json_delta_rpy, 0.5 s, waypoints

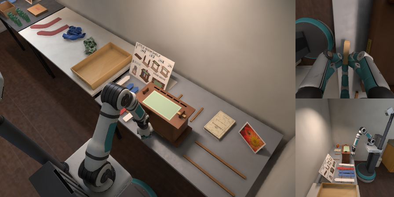R 461 99 61, 4 1 -100, 57 -82 1, 11, tips 0 -16 145, 17 0 144, 9 10 143, -5 9 142, -11 -4 143. Base. Camera 57 -441 1365, 40 46 -79, 67 -73 -9

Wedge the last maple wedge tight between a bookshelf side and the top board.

{"arm": {"position": {"x": 2.5, "y": 56.5, "z": 70.0}, "rotation": {"roll": -2.4, "pitch": -15.4, "yaw": 27.2}, "grip": 0.00, "thumb": {"thumb_x": 1.0, "thumb_y": 12.1, "thumb_z": -7.0}, "index": {"index_x": -19.4, "index_y": -10.7, "index_z": -9.3}, "middle": {"middle_x": -9.0, "middle_y": -10.2, "middle_z": -7.8}, "ring": {"ring_x": 1.9, "ring_y": -4.0, "ring_z": -2.0}, "little": {"little_x": 8.9, "little_y": 9.3, "little_z": -7.2}}, "base": {"forward": -0.4, "left": -0.2, "turn_left": 0.0}}
